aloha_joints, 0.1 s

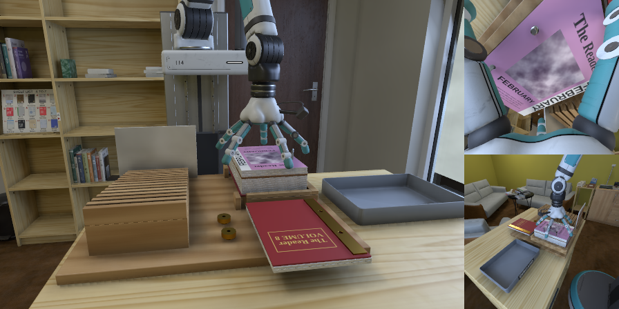R joints -20 44 112 -3 24 111, 503 160 99, 0 -2 -100, 4 -100 2, 158, tips 0 -117 127, 111 -36 129, 69 95 129, -70 96 129, -113 -37 128. Torso joints 866. Base. Camera 1215 17 303, -96 10 -26, 10 99 -1
[-0.355, 0.776, 1.961, -0.049, 0.412, 1.931, 1.00, 0.000, -0.117, 0.127, 0.111, -0.036, 0.129, 0.069, 0.095, 0.129, -0.070, 0.096, 0.129, -0.113, -0.037, 0.128, 0.866, 0.000, 0.000, 0.000]

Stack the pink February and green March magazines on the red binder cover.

[-0.357, 0.806, 1.950, -0.052, 0.389, 1.935, 1.00, 0.000, -0.118, 0.127, 0.113, -0.036, 0.128, 0.069, 0.095, 0.129, -0.070, 0.095, 0.129, -0.112, -0.036, 0.128, 0.867, 0.000, 0.000, 0.000]
